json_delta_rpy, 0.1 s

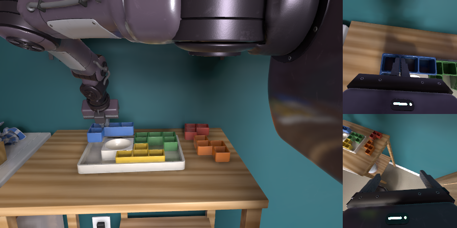R 367 -356 326, 62 28 -73, 44 -90 3, 110. L 674 433 83, 59 -2 -81, -3 -100 1, 3. Camera -212 307 405, 95 -11 -31, -12 -99 1

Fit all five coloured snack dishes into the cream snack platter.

{"left": {"position": {"x": 0.1, "y": 0.5, "z": -3.3}, "grip": 0.00}}
